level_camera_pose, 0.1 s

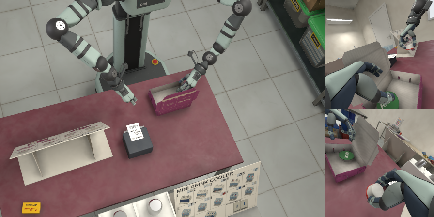R 31 1735 896, 16 96 25, 65 9 -76, 32, tips 14 17 104, 20 61 105, 5 62 104, -8 36 48. L 274 1752 979, -60 79 -11, 19 28 94, 56, tips 13 -5 105, 20 -74 105, 5 -74 105, -9 -34 56. Base. Camera 1876, 10 90 44, 99 -11 0
R508934474516596525565509424032t500500500i500500500m500500500r500500500 L568938495440579489519528594056t500500500i500500500m500500500r500500500 B500500500

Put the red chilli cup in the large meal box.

R511934476527591531558511419017t500506499i500497499m500497499 L569937496429570486508527596056r500500499
